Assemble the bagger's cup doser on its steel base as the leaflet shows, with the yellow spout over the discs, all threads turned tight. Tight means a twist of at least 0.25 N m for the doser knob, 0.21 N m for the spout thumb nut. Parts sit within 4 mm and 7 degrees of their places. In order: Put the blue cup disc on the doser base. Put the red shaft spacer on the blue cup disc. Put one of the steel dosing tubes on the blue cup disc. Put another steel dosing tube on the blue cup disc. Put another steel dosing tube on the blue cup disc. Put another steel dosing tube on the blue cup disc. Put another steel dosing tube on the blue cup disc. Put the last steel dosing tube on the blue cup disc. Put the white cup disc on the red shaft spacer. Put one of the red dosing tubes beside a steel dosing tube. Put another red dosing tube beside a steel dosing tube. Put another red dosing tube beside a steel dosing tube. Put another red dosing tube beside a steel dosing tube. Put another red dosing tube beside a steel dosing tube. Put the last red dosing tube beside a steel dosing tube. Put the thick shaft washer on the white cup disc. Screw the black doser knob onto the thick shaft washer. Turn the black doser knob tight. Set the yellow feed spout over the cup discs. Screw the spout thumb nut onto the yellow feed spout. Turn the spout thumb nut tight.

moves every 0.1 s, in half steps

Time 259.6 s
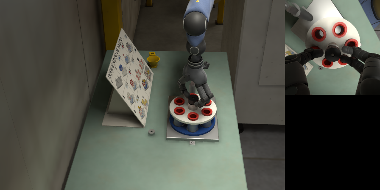C537 R544765591500600500571501430049t500463660i515534661m485534660e576632682

R502498496500408500500e498482495
R503498499500408500500
R501496498500408500500
R502498496500406500500e497482492
R504498497500406500500
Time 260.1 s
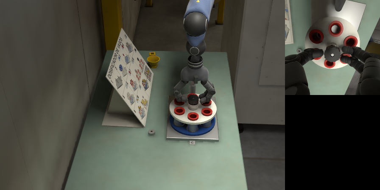C537 R544766591500600501599500511049t500463660i515534661m485534660e575626679

R502496496500408500500
R501496498500408500500e499478493
R501498498500406500500
R502496496500406500500
R503498499500406500500e497484492
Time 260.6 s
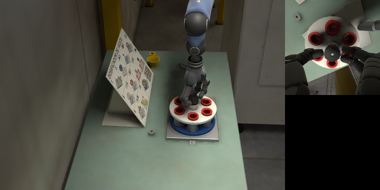C537 R544765590500600501553499585049t500463660i515534661m485534660e574621676

R501498498500404500500
R502498496500404500500e498478490
R502496496500404500500
R503496499500404500500
R501496498498402499500e500476491
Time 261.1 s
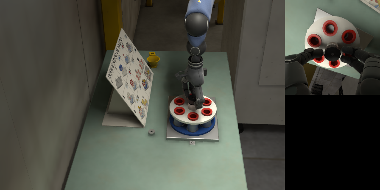C537 R544765590500600501465499594049t500463660i515534661m485534660e573615672

R501498498498402499500
R502496496500402500500
R504498497500412500500
R501496498500448500500
R501498498
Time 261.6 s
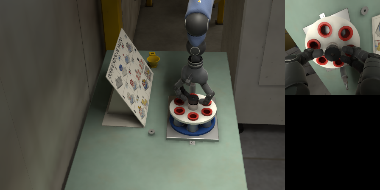C537 R544765591500600501412499548049t500463660i515534661m485534660e572609669

hold
hold
Rt500505499i500496499m500495500
Rt500508500i500493500m500493500e504518515
R504498497500502500500t500504498i500497499m500497499e505528522
Rt500501500i500497500m500497500e506524520
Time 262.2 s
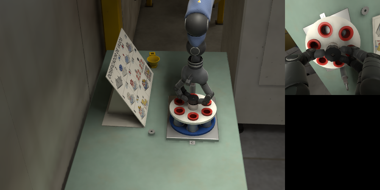C537 R544765590500600501413500549039t500468659i515530660m485530660e572612671

R500498500502502501500t500501499
R501498498502502501500t500509497i500493498m500493498
R502496496500502500500t500515494i500489496m500489496
R502496496500502500500t500518492i500486494m500487494
R501496498499502502500
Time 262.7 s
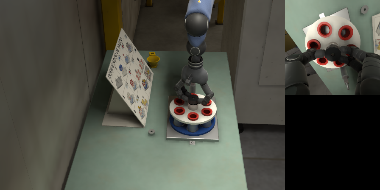C537 R544765591500600501414499551036t500470659i515529660m485527660e572613671

R501496498500510500500t500517492i500485494m500487494
R501496498500542500500
R499496497500578500500
R501496498500594500500
R501496498500598500500
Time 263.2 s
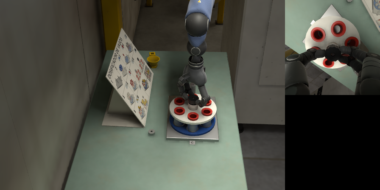C537 R544765590499600501448499585035t500470659i515529660m485527660e573617674

R500496500500598500500e507522519
R500496500500596500500
R500496500500596500500
R500496500500598500500e509524519
R502496501500598500500
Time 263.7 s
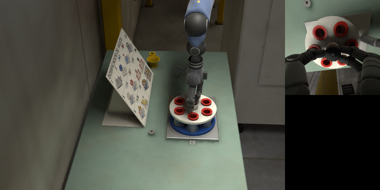C537 R544766590500600501537499593035t500470659i515528660m485527660e574624677

R502496501500596500500e508522517
R502496501500596500500
R502496501500596500500e506522511
R504496502499598502500
R504496502499598502500
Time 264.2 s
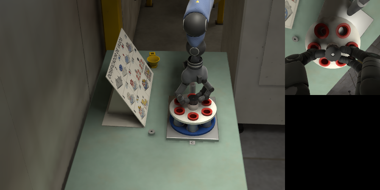C537 R544766590499600501596500527035t500470659i515528660m485527660e575629681

R504496502500596500500e507520512
R504498500500592500500
R504496500502574501500
R504496500500554500500
R504496500500544500500e506508510
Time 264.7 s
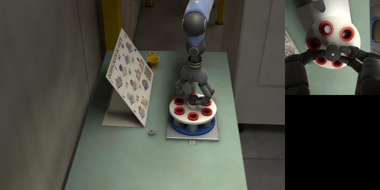C537 R544766590500600501589500454035t500470659i515529660m485527660e576634682

R504496500501542503500
R504496500501542503500
R505496498500544500500e503494504
R505496498500544500500
R505496498502542501500e501498503
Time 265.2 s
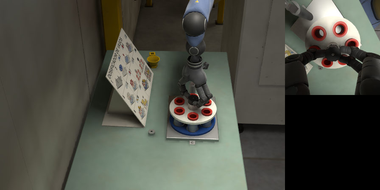C537 R544766590500600500562500422035t500470659i515529660m485527660e577634683

R505496498502542501500
R505496498502542501500
R505496498500542500500
R505496498500544500500e503508504
R505496498502544501500
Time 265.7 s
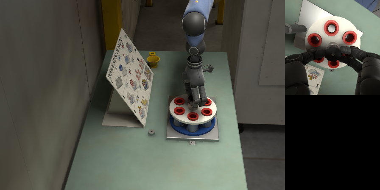C537 R544766590500600500526500404035t500470659i515529661m485528660e577636683

R504496497501542503500
R504496497501544503500t500516492m500487495
R504496497502544501500
R504496497502544501500e500504500
R504496497502542501500
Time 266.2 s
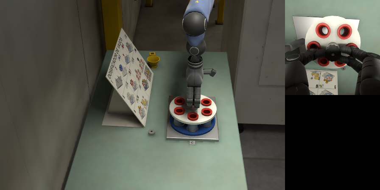C537 R544766591499600500486500401035t500470659i515529660m485528660e577638684

R504496497500532500500
R504496497500522500500
R503498499500500500500
hold
hold
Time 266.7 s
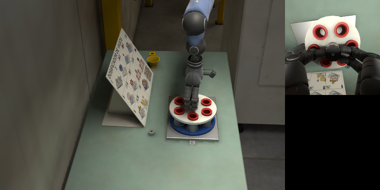C537 R544766591500600499474499403035t500470658i515529661m485528660e578639685

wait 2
Rt500515493i500486493m500488495
Rt500507497i500493497m500494498
R502496496502502501500t500499500i500500501m500500501
Rt500498500i500501500m500501500
Rt500497500i500503500m500503500
R503496499500502500500t500497500i500504499m500504499
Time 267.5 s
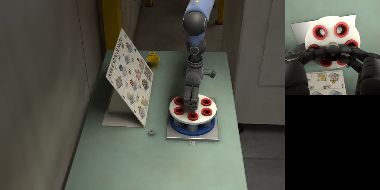C537 R544766590499600500473500404039t500468659i515530661m485529660e578639685

Rt500495501i500507502m500508502
R502496496500502500500t500495502i500505502m500506502
R502494496t500497502
R502478496502498501500
R499462502500494500500
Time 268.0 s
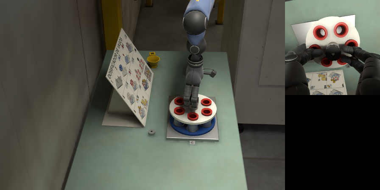C537 R544764591499600500473500404051t500462661i515536663m485536662e578638685

R492458527500486500500
R483462560500480500500e542470542
R478476580501472498500e547476546
R474488587501466498500e550488550
R474496587502464501500e549494547
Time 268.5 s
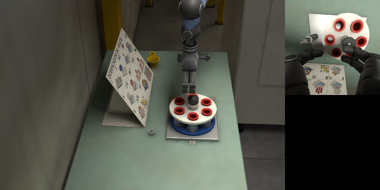C537 R539756607500600499494499400051t500463661i515536663m485536662e589631695

R474500589502464501500e547496542
R474500587502464501500e546494539
R474502587502464501500e543496536
R474504587502464501500e538500531
R474504589502464501500e536500528
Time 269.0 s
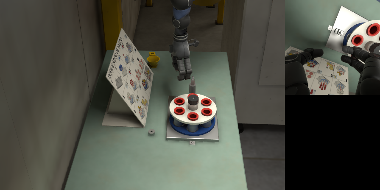C537 R532757632500600500529500404051t500463661i515536663m485536662e600630705

R474504589502464501500e536500528
R474506587502462501500e531500523
R476508588502462501500e526500519
R474508587502464501500e520500514
R474508587502464501500
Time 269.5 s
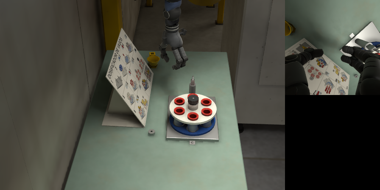C537 R524760657500600500560500420051t500463661i515536663m485536662e608629711

R474508587501464503500
R476510588501464503500
R476510588502464501500e502500501
R474510587502464501500e501516503
R473510585502464501500e502530505
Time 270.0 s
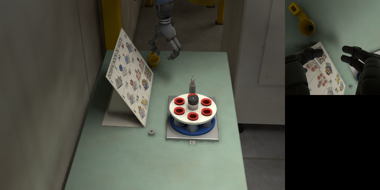C537 R517763682500600500584500446051t500463661i515536663m485536662e611630713

R476516588502464501500
R476516588502464501500
R474516587501464503500e487524494
R475516586501464503500e488538497
R477520586504464502500e480538491
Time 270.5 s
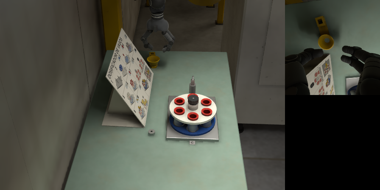C537 R510769707501600499598499478051t500463661i515536663m485536662e610636713

R476522584504464502500e474540485
R477526578502466501500e468542483
R480528570502472501500
R485526550504484502500
R494524528
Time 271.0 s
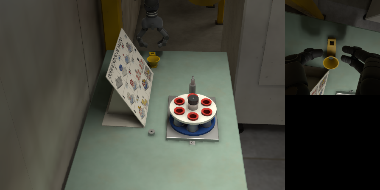C537 R503777728501600500600499505051t500463661i515536663m485536662e603644708

R499518513
R501512503
R502506496
R502502496
R502500496
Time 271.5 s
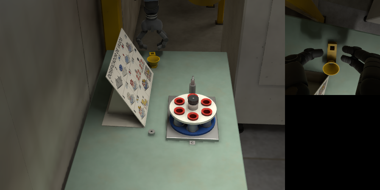C537 R503781730500600501600500505051t500463661i515536663m485536662e602647708

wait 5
R502494496
hold
hold
R504496497
hold
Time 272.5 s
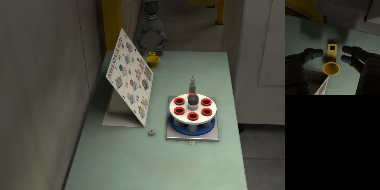C537 R503781729500600501600500505051t500463661i515536663m485536662e602647708

R504498497t500504498i500496498m500496498
R504516497497498501500t500503498i500498500m500498500
R504534497t500508497i500494499m500494499
R503544499t500499500i500500499m500500499
R501540498t500505499i500496498m500496498
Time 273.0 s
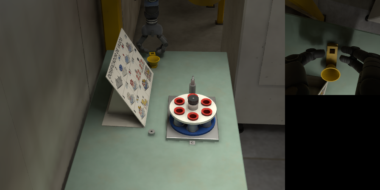C537 R503789729500600500600500506042t500467659i515532661m485532661e600651706

R504528497t500499500i500500499m500500499
R504516497
hold
R504498497
hold
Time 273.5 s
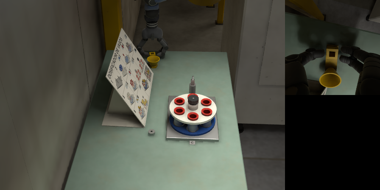C537 R503793729500600500600500506042t500467658i515532660m485532660e600654706

hold
Rt500505500i500495500m500496500
Rt500511500i500489500m500489500
Rt500504499i500497499m500497499
Rt500501500i500497500m500498500
Rt500499499i500497498m500498499
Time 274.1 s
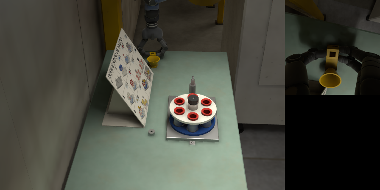C537 R503793729500600500600500506031t500473658i515526660m485526660e600654706

Rt500507497i500491497m500491498
Rt500513493i500486494m500487495
Rt500514493m500487495
R502492496t500515493i500486495m500487495
R504476491
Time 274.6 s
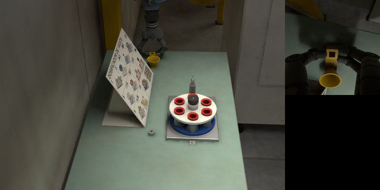C537 R503793729500600500600500506026t500474657i515523659m485523659e600654706

R509458482
R520444458500502500500
R531438430500504500500t500514494i500488495m500488495
R537438416t500513494m500489495
R540444410498504499500t500512494i500489495
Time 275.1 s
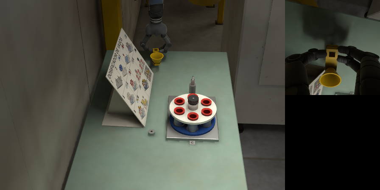C537 R509779716499600501600501504026t500474658i515523660m485523660e610645713

R540450406t500512495m500490495e523470513
R541452404499504497500i500490496e519474511
R541452402499504497500t500511495e519482511
R541454402496504498500e513488506
R543456403496504498500e511488505
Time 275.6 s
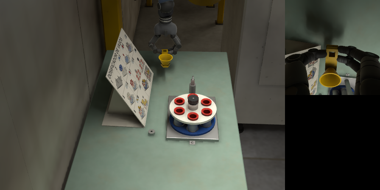C537 R520767691499600500600501500026t500474658i515523660m485523660e618637718

R543456403e504488500
R544458401499504497500e499484497
R543462399499504497500
R542460401
R542464401499504497500
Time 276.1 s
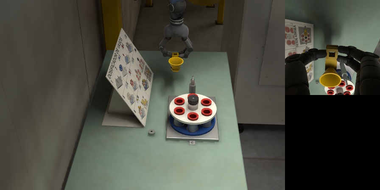C537 R531757665499600501600501497026t500474658i515523660m485523660e620633718

R543464399
R544468397498504499500e481490489
R544472397498504499500e473490483
R545480400e469490481
R541500409497502496500e465502479
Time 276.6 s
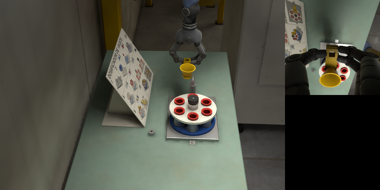C537 R543749638498600501600502493026t500474658i515523660m485523660e613629714

R534518423
R519530454498502499500
R508534484
R504526497
R503516499
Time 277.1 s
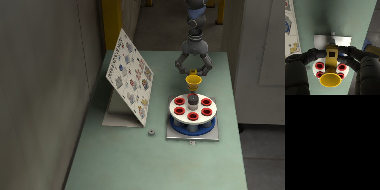C537 R547757628499600500600501492026t500474658i515523660m485523660e607634710

R502508496
R502504496
hold
hold
hold
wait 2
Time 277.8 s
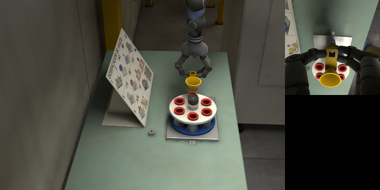C537 R547759628499600500600501492026t500474658i515523660m485523660e607635710

R504498497498500499500
R504498497496498498500
R503502499
R503506499
R501508498
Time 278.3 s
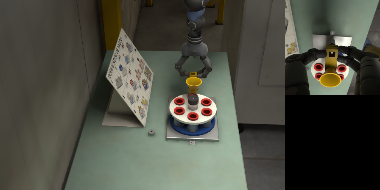C537 R548760628500600498600500493026t500474658i515523660m485523660e607636711

R502506496
R502506496
R504506497
R503508499
R503508499
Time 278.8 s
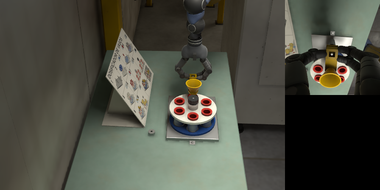C537 R548763628500600498600500493026t500474658i515523660m485522660e607637711

R501508498
R501508498e500504500
R503508499e500500500
R503506499e502506501
R503506499e502508501
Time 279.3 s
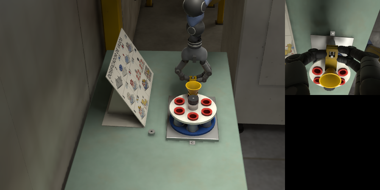C537 R548766628500600498600500493026t500474658i515523660m485522660e606638710

R503508499
R501504498
R501504498
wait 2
R501496498
hold
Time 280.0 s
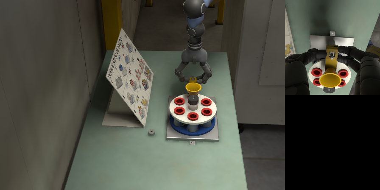C537 R548767628500600498600500493026t500474658i515523660m485522660e606639710

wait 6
R503498499t500508497i500493497m500492496
R503500499500502500500t500502499i500498499m500498499
Rt500499500i500501500m500501500
R501498498500502500500t500498500i500502500m500502500
Rt500497500i500503500m500503500
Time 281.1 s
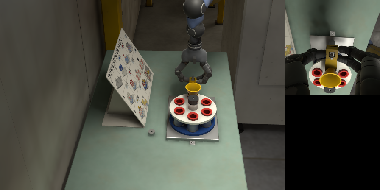C537 R548767628500600498600500492030t500472658i515524660m485524660e606639710

R501498498500502500500t500496501i500505500m500505500
R503498499500504500500t500494500i500507500m500507500
R504494497t500497500m500505500
R502482496500498500500t500499500i500503500
R502468496500494500500
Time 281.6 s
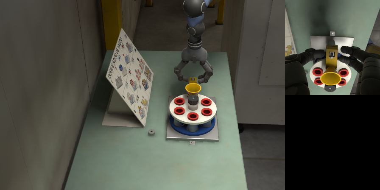C537 R548765628500600498600500491042t500467658i515531660m485531660e606639710

R501456498
R503454499
R502468496
hold
hold
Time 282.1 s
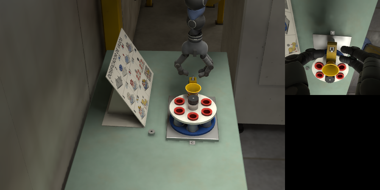C537 R548758628500600498600500492041t500467658i515531660m485531660e608635711

hold
hold
hold
Rt500498503i500502503m500503503
Rt500490511i500515512m500515512
Rt500465520i500536519m500537519
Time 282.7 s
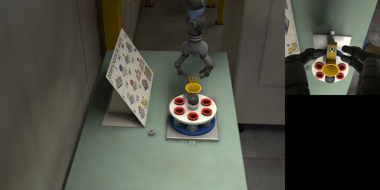C537 R548758628500600498600500492056t500461666i515540668m485540668e608635711

Rt500452516i500545515m500545515
Rt500458508i500539507m500539507
hold
Rt500487497i500513498m500513498
Rt500493498
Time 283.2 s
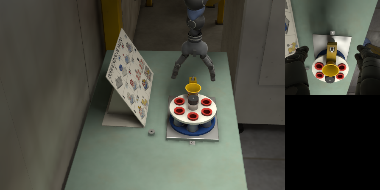C537 R548758628500600498600499492152t500411677i515588679m485588679e608635711

Rm500504499
hold
R499488497502498501500t500509500i500491500m500491500
R492470494502494501500t500512500i500488500m500487500
R476458486500488500500t500511500i500488500m500488500e486474487
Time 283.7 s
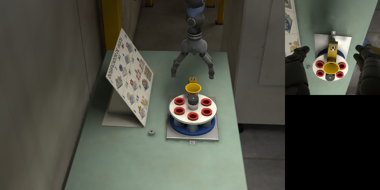C537 R546754627500600499600500496139t500418677i515580678m485580678e607633711

R452458475500480500500t500509500i500489500m500489500e468474474
R434470467502476501500t500507500i500489500m500488500e452480462
R425486462502476501500t500507500i500489500m500488500e445488457
R425496458499476502500t500506500i500489500m500489500e443496451
R428504455499476502500t500507500i500489500m500488500
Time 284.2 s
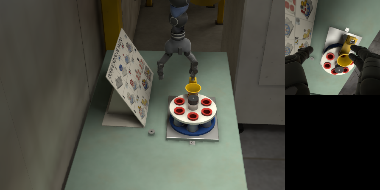C537 R527750618500600499598500518112t500429677i515564678m485563678e594628699

R434510451501476503500t500507499i500488500m500488500
R440516445501476503500t500508499i500488500m500488500
R445522439501476503500t500509500i500488500m500488500
R450526437501476503500t500509500i500488500m500488500
R456528433501478503500t500510500i500488500m500488500e447514438
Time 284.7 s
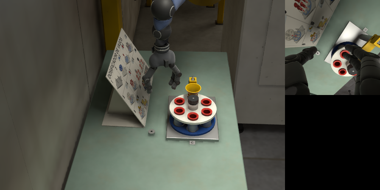C537 R511756603500600499592500540082t500441677i515546678m485545678e577630683

R464532430501478503500t500510500i500488500m500488500
R469536430501478503500t500510500i500488500m500488500
R472538432499478502500t500512500i500488500m500488500
R477542432499478502500t500512500i500495500m500494500
R480548433501478503500t500512500i500494500m500495500
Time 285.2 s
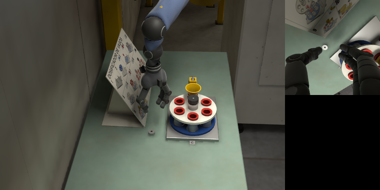C537 R502768584500600500581500559050t500458677i515531678m485530678e564636665

R482552439501478503500t500512500
R486558449499478502500t500501500i500498500e472534447
R492554465499484502500t500507498i500493498m500493498
R497544479t500504500i500499500m500499500
R502532492501498503500
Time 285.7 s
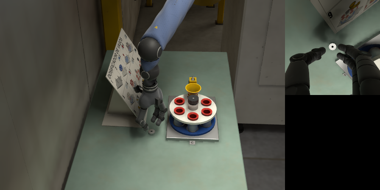C537 R499782574500600500572500569035t500468676i515526678m485525678e557645652

R502518496t500503501m500503501
R502510496500500500500t500506499i500496499m500496499
R501504498t500502500i500501500m500501500
R501502498
hold
